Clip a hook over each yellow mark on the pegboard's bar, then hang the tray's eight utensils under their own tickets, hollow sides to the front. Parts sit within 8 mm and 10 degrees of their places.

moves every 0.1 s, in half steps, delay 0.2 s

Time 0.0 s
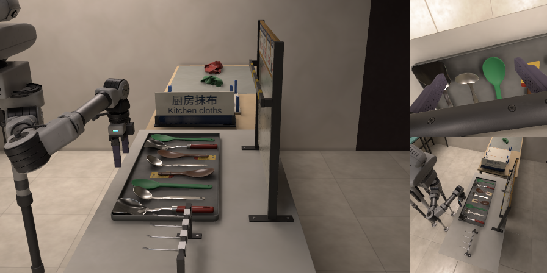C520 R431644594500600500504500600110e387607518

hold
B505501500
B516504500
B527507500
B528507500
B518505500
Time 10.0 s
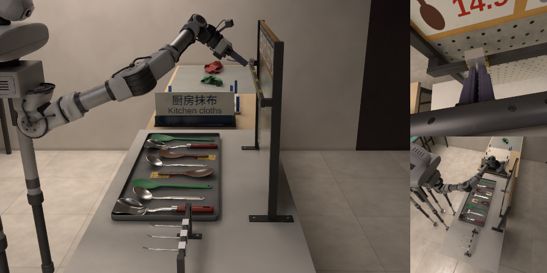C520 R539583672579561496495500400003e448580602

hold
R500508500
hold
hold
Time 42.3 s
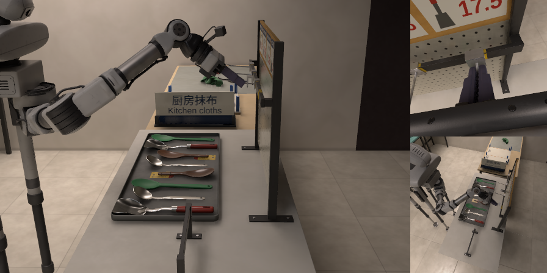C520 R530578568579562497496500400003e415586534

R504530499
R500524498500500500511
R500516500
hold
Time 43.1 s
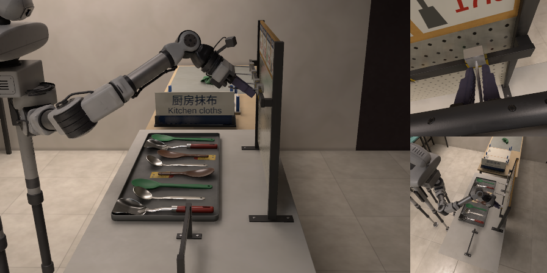C520 R534585567579561496495500400014e415590533

R500500500
hold
hold
R500472500
R502446499
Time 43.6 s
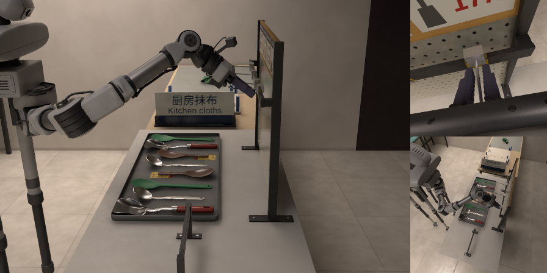C520 R534585567579561496495500400014e415590534

R516440500
R533460500
R535490499
R525514498
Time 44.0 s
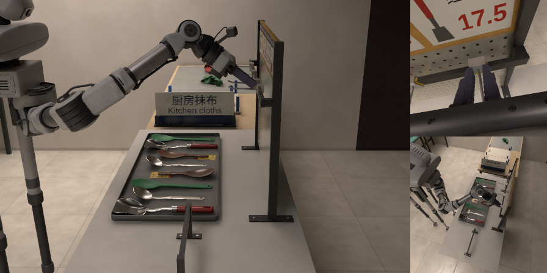C520 R536575567579562496495500400014e419584538

R513530499
R506536500
R507544498500500502500
R505544497
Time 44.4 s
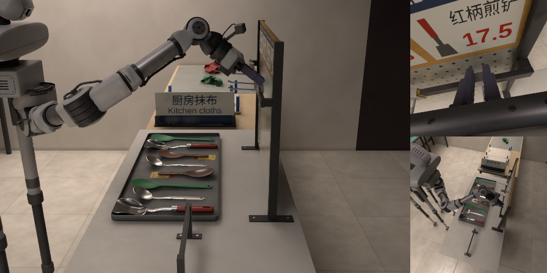C520 R540577567579561496495500400014e421586539

R502532499
hold
R509532498
hold
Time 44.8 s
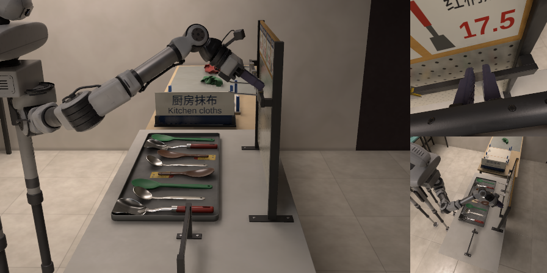C520 R540579567580559496495500400014e420587538

hold
R505508497
R499486498500500506530
R475466500
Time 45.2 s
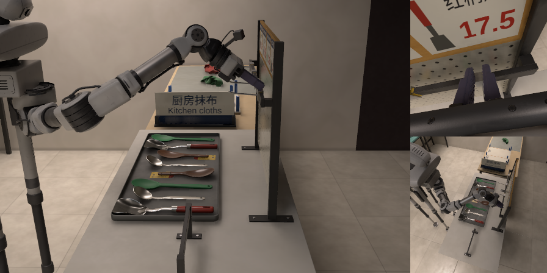C520 R540579567580560496495500400014e420587538

R444452502500500502500
R408466504
R391488506e432504452
R381502505
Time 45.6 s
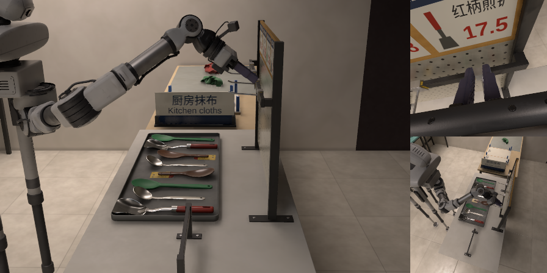C520 R530572568579561496495500400014e414583535

R379502505
R379500505
R387502507
R412502505
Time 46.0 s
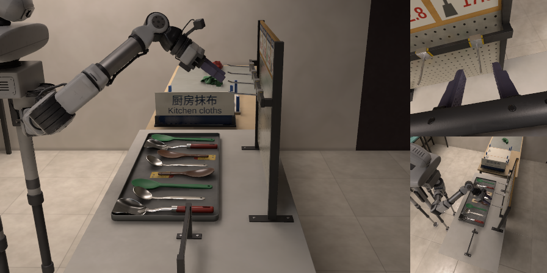C520 R506572569579561496495499400044e399585526

R439502503
R470502503
R489502501
hold
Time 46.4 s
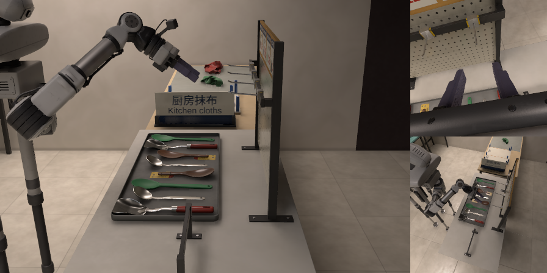C520 R493573569579561496495499400044e390586522

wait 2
R501502504502496500500
R500506515501490502500
R498510526500484502500e499504498
R497514536500476502500e492498498
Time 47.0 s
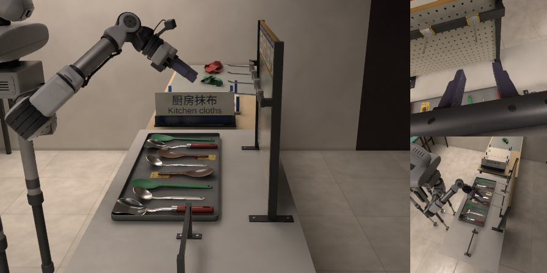C520 R493573570579562498497500400044e390587522

R494516548501470502500e488498497
R492518558504464501500e490500498
R487518567504458501500e489502495
R482514574507454498500e489504495
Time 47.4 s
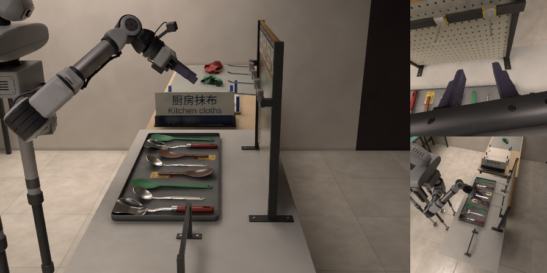C520 R492576578577563511514500401044e388587521

R478510581509452496500e487504495
R473504584515450491500e484504496
R468496585517448488500e483502496
R466484584523450483500e483502496
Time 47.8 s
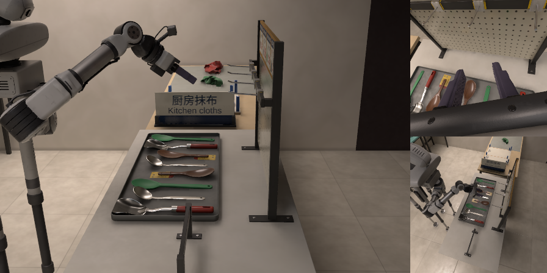C520 R488578594570560538545504411044e386587520

R466472578528454480500e483506494
R468460568533462477500e481508493
R474450555537470474500e479504495
R482442539540478471500e475504494
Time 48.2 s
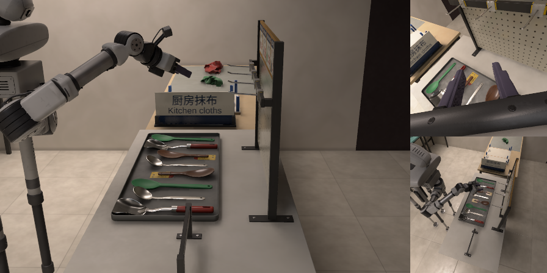C520 R481575610558544569573510432044e382587519

R493438519543490469500e477508494
R509438496543502469500e479508495
R523444475542514473500e479508495
R536454453536526478500e477506494
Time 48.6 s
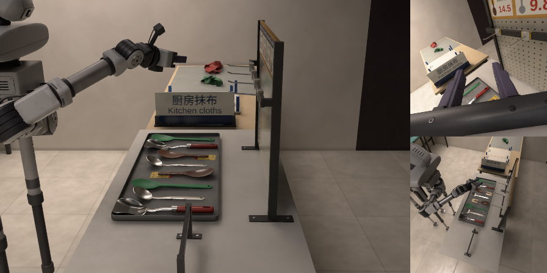C520 R478563617555511583582512444044e377588518

R546472433533538485500e476508496
R554496417527546492500e474508496
R559522404518552502500e474506496
R557548397510554511500e476502498
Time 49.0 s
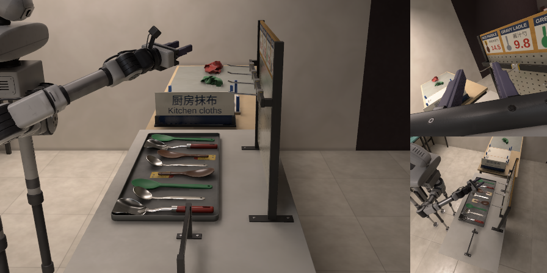C520 R486555607570483570572516432044e372589517

R550574393503556521500e474502498
R537596394497554530500e476502498
R524618397490550539500e476502498
R507632407486542546500e477500500
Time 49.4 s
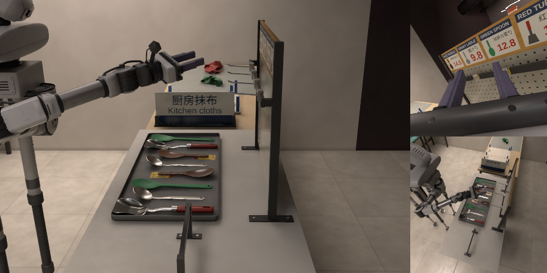C520 R497566586592487538540526412044e367590517

R489640419483536551500e477498500
R473642434480528555500e479496501
R458638444480520555500e481498501
R447632456482512555500e483498502
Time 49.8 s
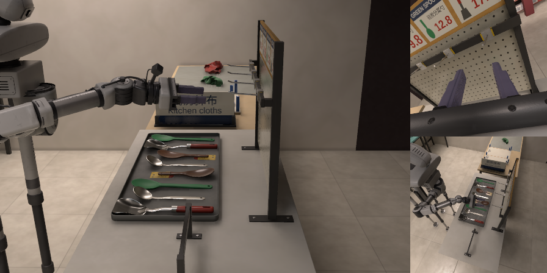C520 R498592568597520510505523403044e362591517

R440622468484506556500e485498500
R435610480487502552500e487498501
R433594487488498547500e489500501
R436578492492496541500e489498501
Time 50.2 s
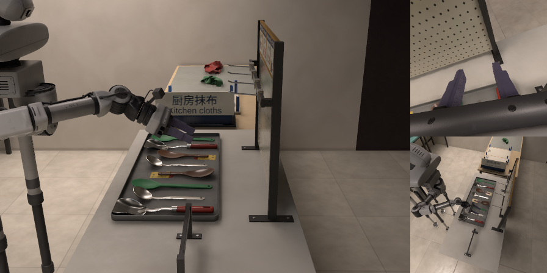C520 R487618560583555498491510401044e359591517

R441564496493494537500e492498500
R451550500496494532500e496496501
R460538502498494524500e496498501
R473526501498496516500e498496501
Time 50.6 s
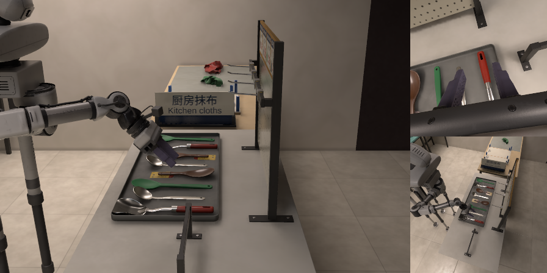C520 R475634558565576497493501400044e357591517

R484514500e498498501
R494504500499498504500
hold
hold
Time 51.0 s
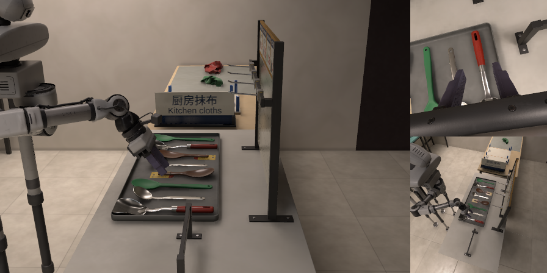C520 R470638558558582497495500400044e356591517

R502504500
R515518500502500509500
R529536499501500519500
R548558498502500533500
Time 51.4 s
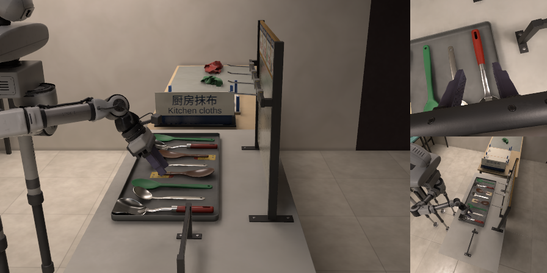C520 R470639558557582498496500400044e358591517

R558574498502502542500
R563578497501500546500
R560574499499500543500e633510527
R548558498500500533500e604510528
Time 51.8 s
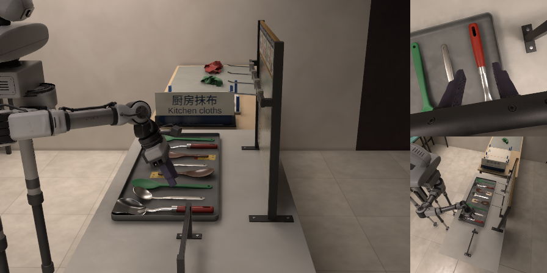C520 R480651558536593499496501400044e382592518

R533538498500500523500
R515518498
R504506501499500504500
hold
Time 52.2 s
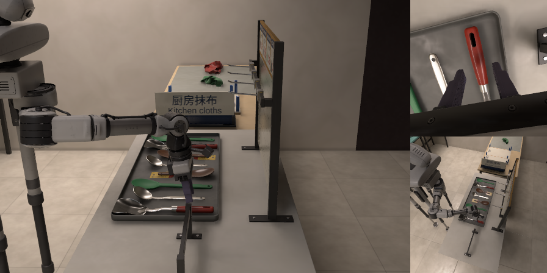C520 R489662558514599500496500400044e398594523

R500500500500500500500
hold
hold
R481506501500500506500
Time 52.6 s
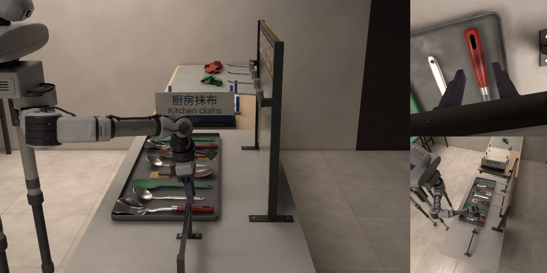C520 R489662558514599499496500400044e398594523

R462514503500500515500
R452526502501500519500
R456532503501500519500
R468534502501500513500e499506498
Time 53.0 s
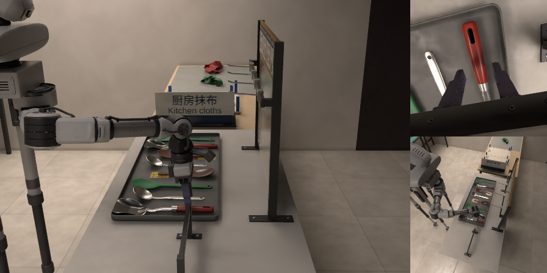C520 R484664558508600500496500400044e397595522

R485530502
R496518499500500502500
R500508500
hold
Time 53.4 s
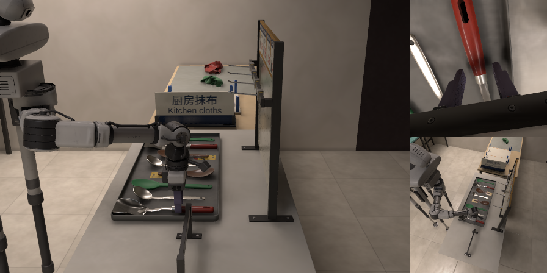C520 R479671558500600500496500400044e397596522

hold
hold
R500502500
R500506500
R500510500
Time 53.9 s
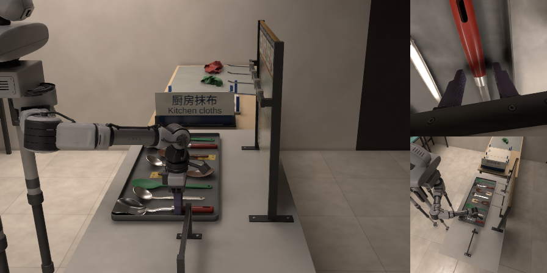C520 R479671558500600500496500400044e397597522

R500512500
R500512500
R500512500
R500500500
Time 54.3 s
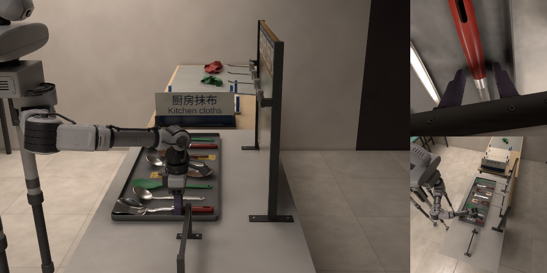C520 R479673558500600500496500400044e398598522

hold
hold
hold
hold
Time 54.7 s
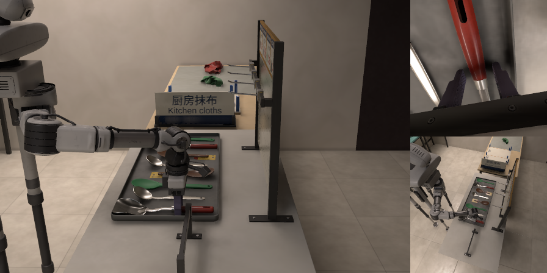C520 R479673558500600500496500400044e397598522

hold
R502496500
R502494499500500500460
R500494500500500500460
R498498500500500500460
hold
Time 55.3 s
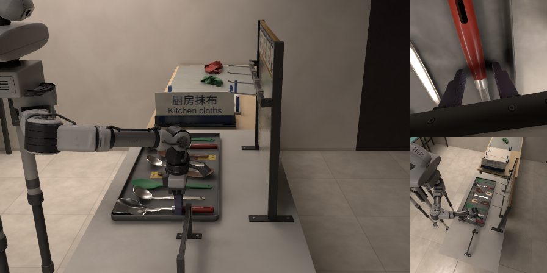C520 R479672558500600500496500400044e398598522

R500500500500500500468
hold
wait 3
R500474500
R500444500
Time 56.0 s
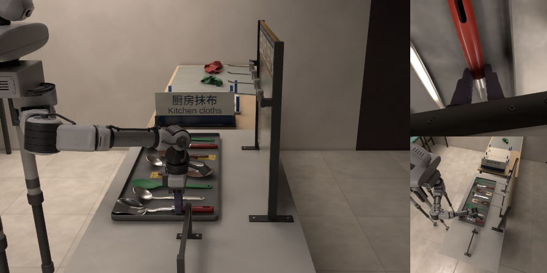C520 R479672558500600500496500400020e397598522

R501418502500500494500e485460502
R504408507500500485500e475452502
R513394514499500471500e457450498
R517384521499500456500e442458494
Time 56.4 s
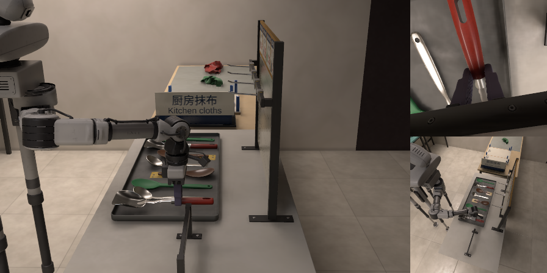C520 R479661559503600500496500400020e394591522

R524376529497500439500e424466489
R531372534497500429500e420474490
R541372535497500423500e430486491
R549378533497500421500e449502491
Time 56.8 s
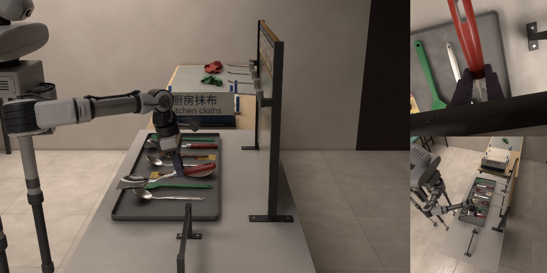C520 R483637563537593498496499400020e380583520

R561386530498500419500
R569394528498500419500
R576402527496500419500
R578414526497500423500
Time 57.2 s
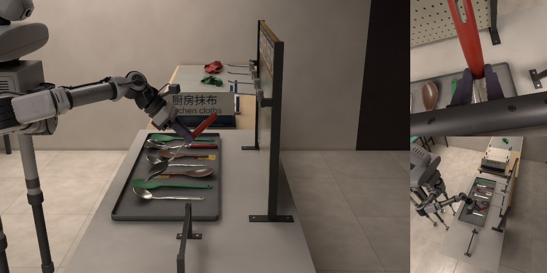C520 R493613570581559496495500400020e374587518

R565434518497500437500
R551456511497500454500
R528478505498500475500
hold
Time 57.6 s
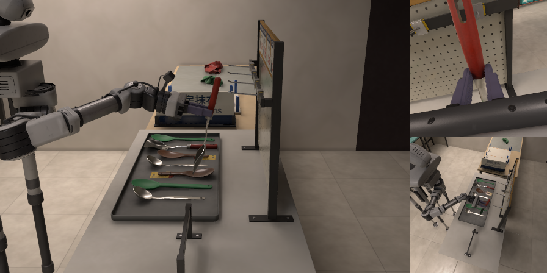C520 R507596574599514496495500400020e384605517

hold
hold
hold
R505514489
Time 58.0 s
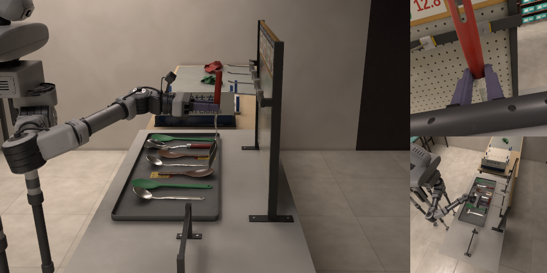C520 R509595575600507496496500400020e386607517

R510526478
R514532470
R515528475
R517520484
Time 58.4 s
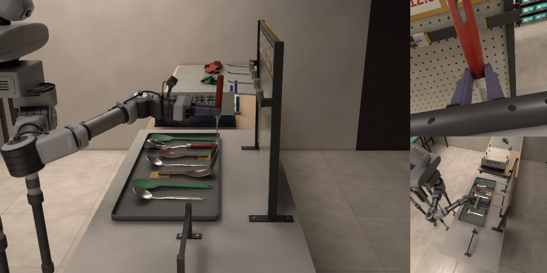C520 R511599571600507495495500400020e384611516

R520514493
R525510500
R527508501
R525506500501500496500
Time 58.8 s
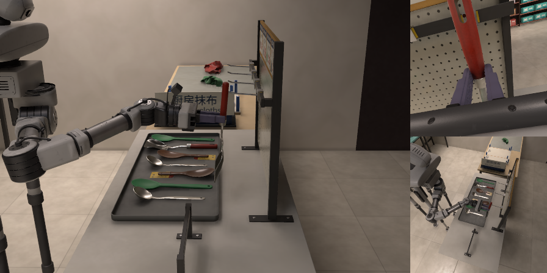C520 R515602569600507496496500400020e386613517

R525506498500500492500
R525504500499500489500
R527504499499500489500
R531506500
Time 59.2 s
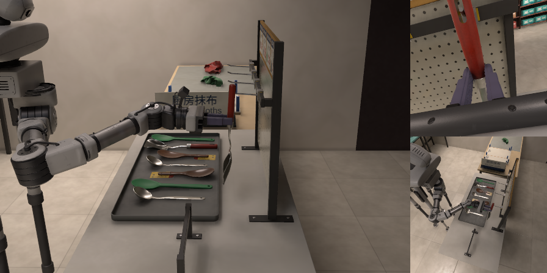C520 R521604569600503495495500400020e390618518

R538510497501500496500
R541512500
R539512500
R525508500
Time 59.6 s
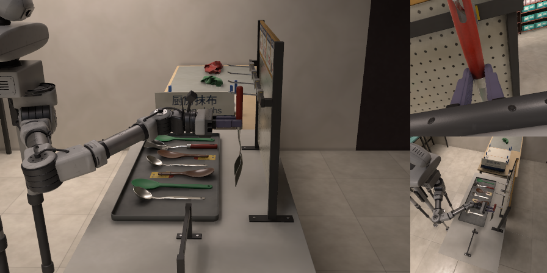C520 R528605568600499496496500400020e396622521

R509502498
hold
hold
hold
R500500500500500500528
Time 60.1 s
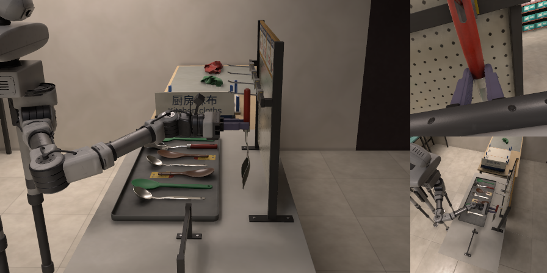C520 R531607568600499496496500400020e398623522

hold
hold
hold
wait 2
R500502500
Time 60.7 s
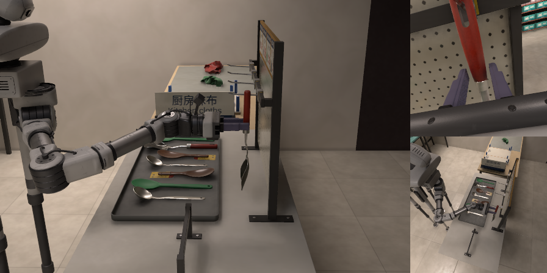C520 R531606568600499496496500400047e398623522

hold
hold
hold
R475502502
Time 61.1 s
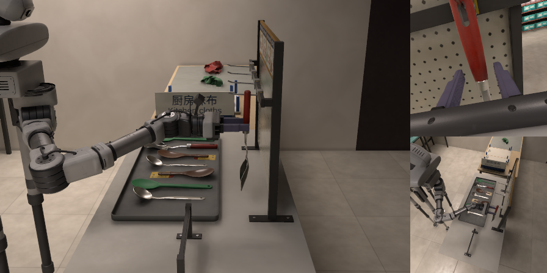C520 R531607568600499496496500400048e398623522

R448504503500500502494
R420512505500500508500
R411526509501500521500e437470478
R414556515503500546500e444414478
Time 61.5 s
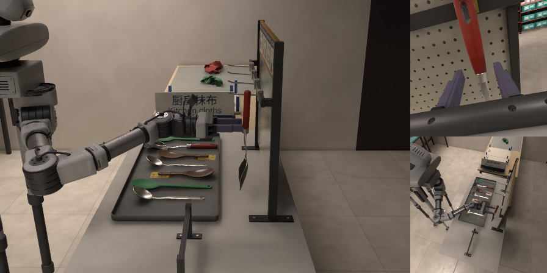C520 R522608569600501496496500400048e391623519

R419588519503500571500
R427610521502500589500
R431620522503500596500e518358525
R435624523505500596500
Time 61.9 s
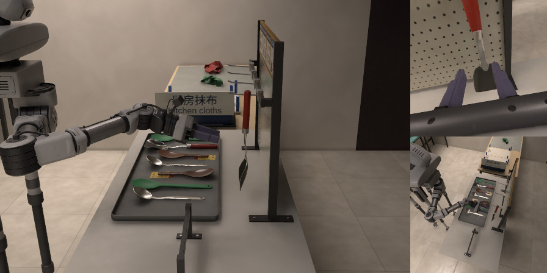C520 R506623572591542496495500400042e383600517

R432626524505502596500
R435620523506502592500
R440610524506500582500
R452586519505500563500
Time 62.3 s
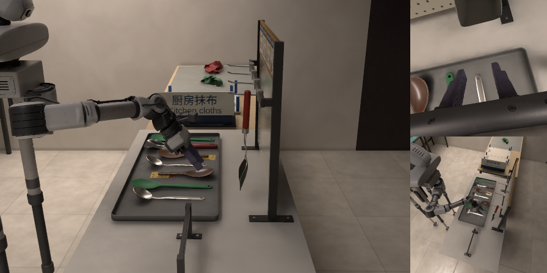C520 R493648577546589497495499400042e394586523

R466560512503500544500e550512521
R482530506500500525500e530504514
hold
hold
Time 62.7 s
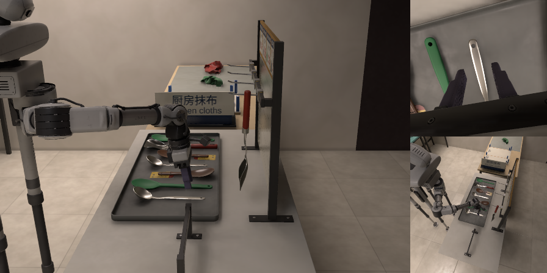C520 R485662579514599499495500400042e405589527

hold
hold
R493522502501500513500
R486544505502498525500
R488554505502498523500
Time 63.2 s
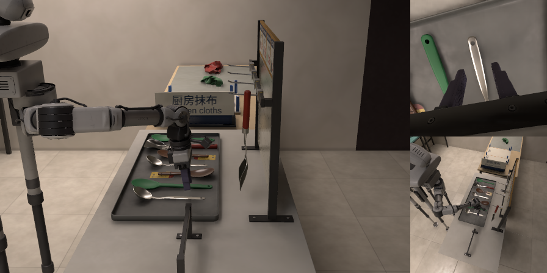C520 R485663580511599499495500400042e406590527

R495546503501500513500e519518507
R496528499e509508504
hold
hold
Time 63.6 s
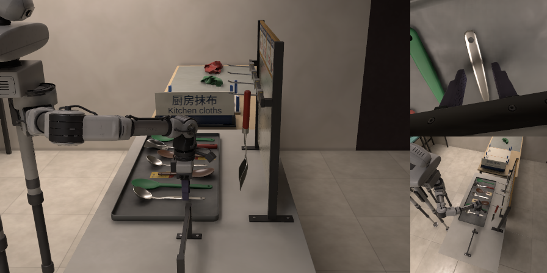C520 R483672580500600500496500400042e411595529

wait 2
R500504502
R500508502
R500510500
R500510500
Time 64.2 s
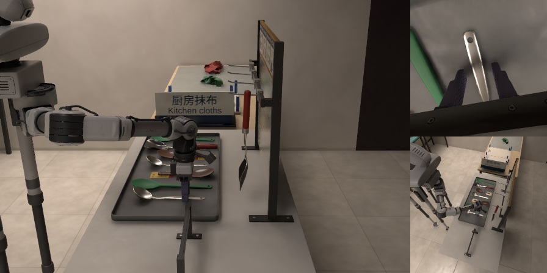C520 R483673580500600500496500400042e411595529

R500500500
hold
hold
hold
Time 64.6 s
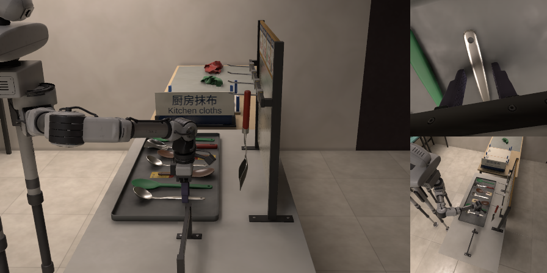C520 R483673580500600501496501400042e411596529

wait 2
R502500499500500500460
R502500499500500500460
R500500500500500500460
R500498500500500500468
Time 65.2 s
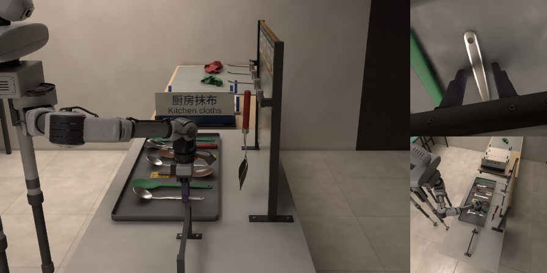C520 R483673580500600500496500400032e411596529

hold
hold
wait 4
R500472502
R500442502
